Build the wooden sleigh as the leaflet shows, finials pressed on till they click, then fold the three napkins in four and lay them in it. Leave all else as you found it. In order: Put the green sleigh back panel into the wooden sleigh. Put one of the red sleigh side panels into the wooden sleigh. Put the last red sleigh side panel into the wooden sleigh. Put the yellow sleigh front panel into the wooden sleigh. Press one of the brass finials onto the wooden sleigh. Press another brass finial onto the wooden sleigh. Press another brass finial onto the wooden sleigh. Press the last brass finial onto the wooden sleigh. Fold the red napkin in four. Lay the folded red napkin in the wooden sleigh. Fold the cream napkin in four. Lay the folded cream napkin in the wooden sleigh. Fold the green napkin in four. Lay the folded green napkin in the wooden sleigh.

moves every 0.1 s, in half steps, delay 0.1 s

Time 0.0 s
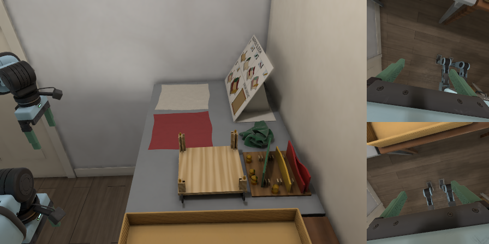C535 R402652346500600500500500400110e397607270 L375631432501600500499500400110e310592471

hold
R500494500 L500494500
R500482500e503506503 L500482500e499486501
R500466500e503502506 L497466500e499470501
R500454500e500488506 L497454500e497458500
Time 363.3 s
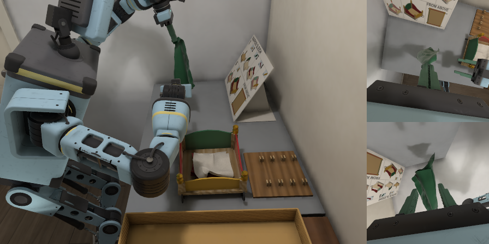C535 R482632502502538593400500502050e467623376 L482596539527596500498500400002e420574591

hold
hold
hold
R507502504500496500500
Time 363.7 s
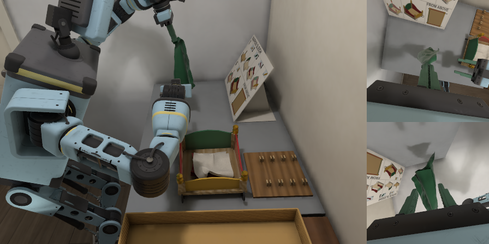C535 R482632502502538593400500502050e467623376 L482596539527596500498500400002e420574591

R514504511497490500496
R524506518497486500500
R531508522497482500496
R536508526497478500500
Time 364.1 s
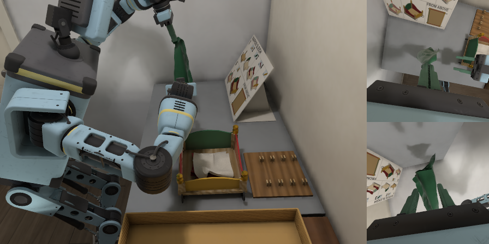C535 R487633505493539592400500492043e470626382 L482596539527596500499500400002e420574591

R537510528497476500500
R537510528499476499500
R537510528499476499495
R534510531497478500500
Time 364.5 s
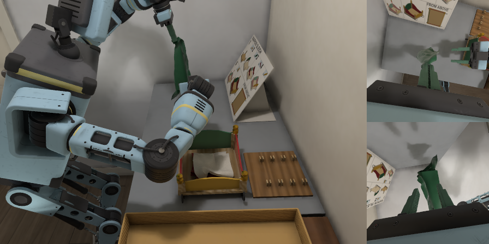C535 R495635511476541588403500474038e473629396 L482596539527596500499501400002e420574591

R532512534497480500500
R523514536499482499500
R515516537499486499500
R506514531499490499500
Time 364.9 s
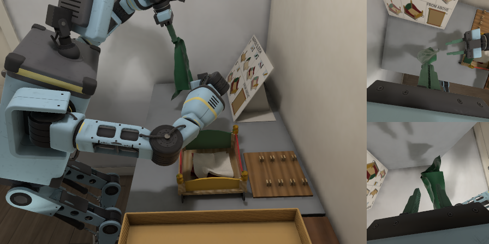C535 R500638519465542584408500461038e475629411 L482596539527596500499500400002e420574591

R502510521
R500506511
R500502503500500500500
hold
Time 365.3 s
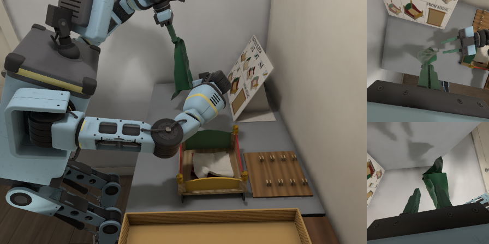C535 R500639522463542583409500459038e474628415 L482596539527596500498500400002e420574591

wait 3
R499502504
R494504509
R490508516
R488510519
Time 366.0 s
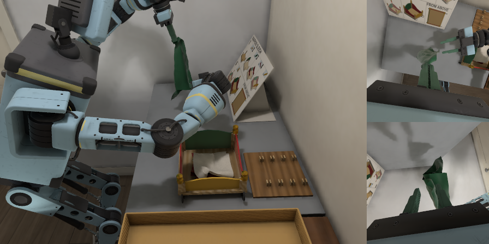C535 R499640523463542583409500459038e474629416 L482596539527596500499500400002e420574591

R488512521
R488510521
R489508517
R492504511
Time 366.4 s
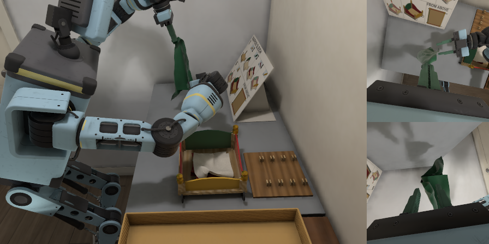C535 R497642527463542583409500459038e474630419 L482596539527596500499500400002e420574591

hold
R499502501
R500502500500500500486
hold
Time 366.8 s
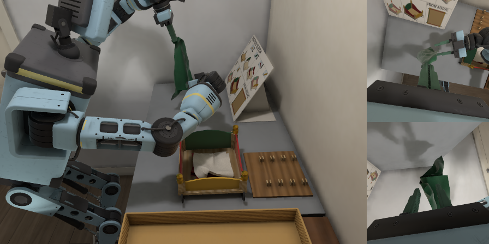C535 R496643528463542583409500459038e474630419 L482596539527596500498500400002e420574591

hold
hold
R500500500500500500488
hold
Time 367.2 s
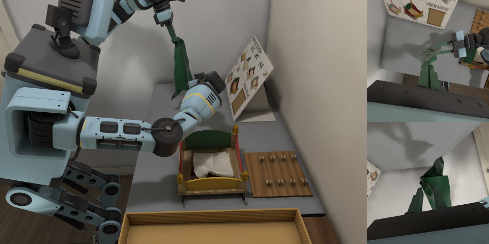C535 R496643528463542583409500459017e474630419 L482596539527596500498500400002e420574591

R500500500500500500494
R500500500500500500494
R500500500500500500495
hold
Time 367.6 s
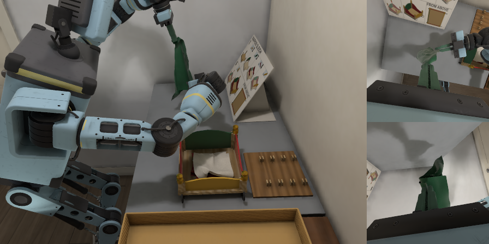C535 R496643529463542583409500459003e474630419 L482596539527596500498500400002e420574591

hold
hold
hold
hold
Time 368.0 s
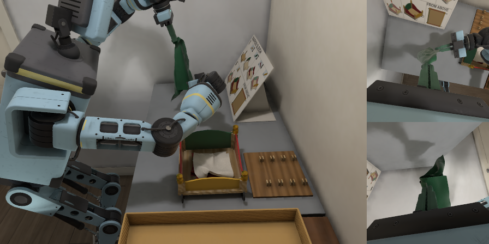C535 R496643529463542583409500459002e474630419 L482596539527596500498500400002e420574591

R499496496497502500500 L500500500500504500500
R496490490493504499500 L497502500501508501500
R493484485490506496500 L494504500503514503500
R491480480486506495500e509464470 L494504500504520501500
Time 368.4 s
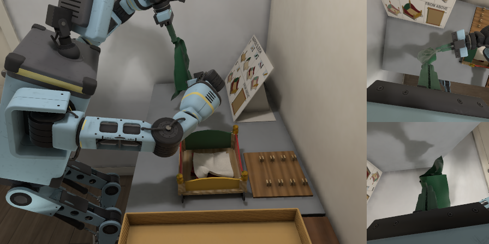C535 R495641527466546582408500461002e475628416 L482597539527596499492501400002e421575592

R490476476483508495500 L494504500504524501500
R488474475483510495500 L494504500506524503500
R488476475483510495500 L493506502506524503500
R488476475483508495500 L493506499506524503500
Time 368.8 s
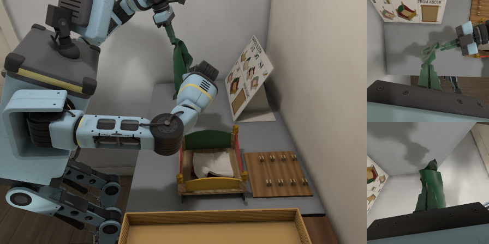C535 R493636521473557577405499468002e476619409 L481598539525597499475505403002e421576592

R488474475483508495500 L493504499506526503500
R487474473484508493500 L494504500506526503500e496496501
R490474473484508493500 L493504502506524503500
R488474475483508495500 L492504500506524503500
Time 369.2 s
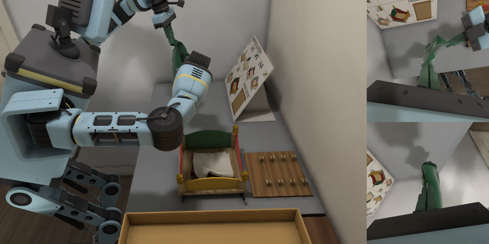C535 R490630516481567571404500473002e477610405 L479598539523597498457508410002e420576593

R488474475482510493500 L494506500506526503500
R487474473483510495500 L494506500506524503500
R488476472483508495500 L493506502506524503500
R487478473483508495500 L493506502506524503500
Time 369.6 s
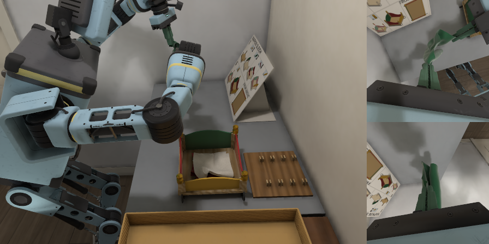C535 R488625510488577563402502480002e476601402 L478600539521598499441511420002e421577593

R486478475482508496500 L493508502506526503500
R487480473482508496500 L493510499504526501500
R485480472482508496500 L493512499504524501500
R484482473483508495500 L492514500506524503500
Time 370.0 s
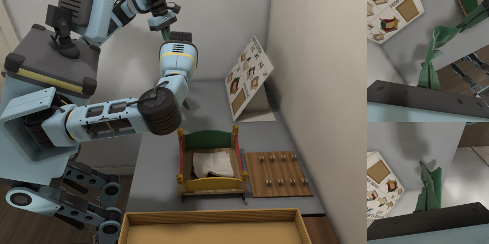C535 R485621504494585553401503486002e475592401 L476602539519598499427513433002e421579594

R483484475482508496500 L492516500504526504500
R484486473482506496500 L492516500503526503500
R481488473480506497500e490462502 L492518500503524503500
R481488473480506497500e489460503 L492518500503524503500
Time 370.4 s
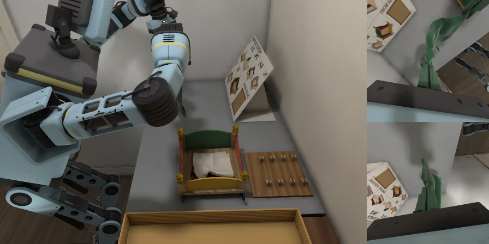C535 R481618499500591541401504490002e473585401 L474605539516599498416513448002e421581595

R481488473482506496500 L492518500504524504500
R481490473480506497500 L492520500504526504500
R480490475480506497500 L493520499503526503500e499508504
R480492475480506497500 L492520500503524503500e497508506
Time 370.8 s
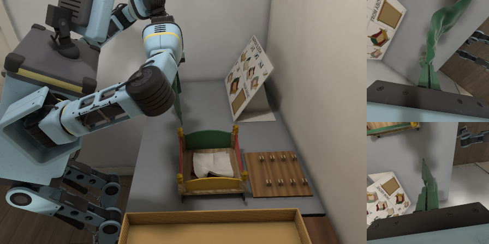C535 R477616493503596528400505494002e471578402 L473610539514599498407512465002e421584596

R481490473480506497500 L492518500503524503500e497508506
R481490473482506499500 L492518500503526503500
R480490475482506499500 L492520500503526503500
R478490473482506496500 L492520500503524503500
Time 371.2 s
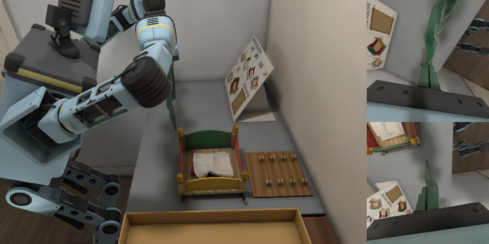C535 R473614487506599514400506498002e469573403 L471614539511599498402511483002e421586597

R481492473482506496500 L492518500504524504500
R484492476483506497500 L492516500503522503500
R487494482486504500500 L494514500503518503500
R490494487490504499500 L497510500501512501500
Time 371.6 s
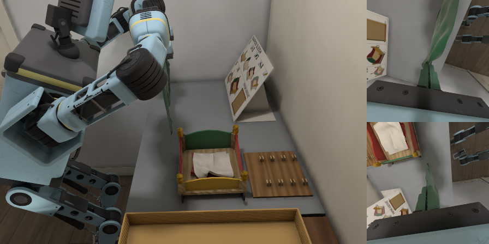C535 R469612482508600501400508501002e467569405 L469617539509600499400509499002e421588597

hold
hold
hold
R500500500
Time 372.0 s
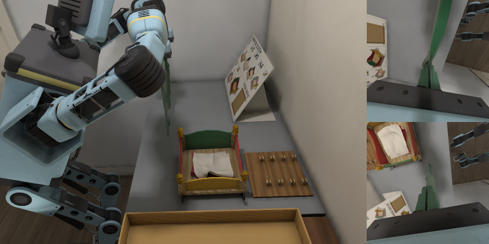C535 R468612481509600499400509502002e467568405 L469618539509600499400509501002e421589597

hold
hold
hold
hold
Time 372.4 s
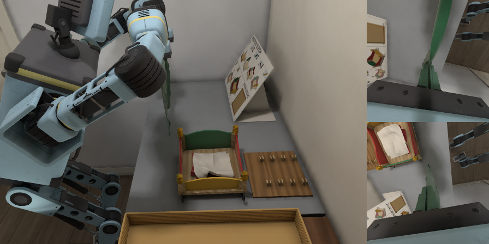C535 R468612481509600499400509502002e467568405 L469618539509600499400509501002e421589597

hold
hold
hold
hold
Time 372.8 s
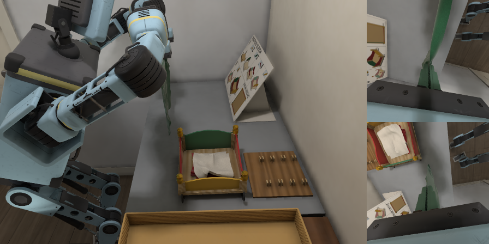C535 R468612481509600499400509502002e467568405 L469618539509600499400509501002e421589597

hold
hold
hold
hold
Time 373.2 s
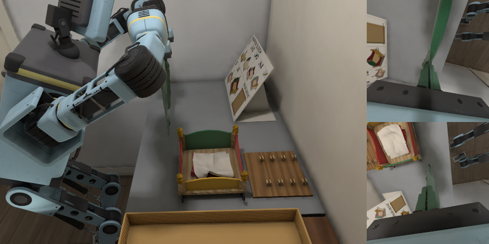C535 R468612481509600499400509502002e467568405 L469618539509600499400509501002e421589597

hold
hold
R500506500 L500506500
R501514499 L503514500501502501500
R504524499 L506524500
